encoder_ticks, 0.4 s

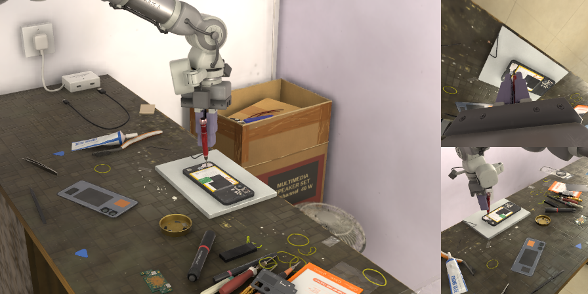R joints 2 76 -21 48 16 61 130, 665 -142 77, -8 -11 -99, 57 -82 5, 10. Torso joints 146. Camera -110 -1078 667, 59 68 -45, 76 -65 1
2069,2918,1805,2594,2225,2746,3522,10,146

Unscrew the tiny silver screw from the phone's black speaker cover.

2068,2916,1816,2601,2204,2738,3447,1,146
